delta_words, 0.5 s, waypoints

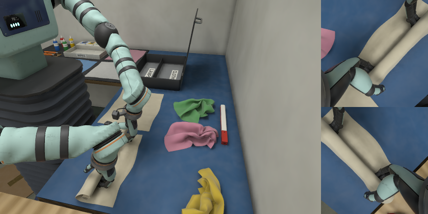R -204 494 340, -79 58 19, 56 82 -14, 33, tips 12 17 105, 18 62 105, 3 62 105. L -161 494 512, -79 58 19, -57 -81 14, 34, tips 13 -16 104, 18 -63 105, 4 -63 105. Base. Camera 527, 0 58 81, 100 0 0

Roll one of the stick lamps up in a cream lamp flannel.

R right 4 up 2 near 2 tipnear 3 tipright 12 open 11t500494500i500506500m500505500 L right 2 up 2 tipnear 3 tipright 12 open 11t500506500i500495500m500495500 B500500500
